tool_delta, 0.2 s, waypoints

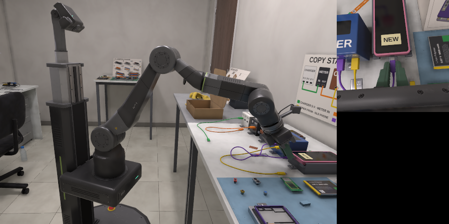R 435 329 668, 58 81 4, 7 0 -100, 11. Base. Camera 382, 1 27 96, 100 -4 0

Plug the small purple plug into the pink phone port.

R514499512500500500489 B500500500
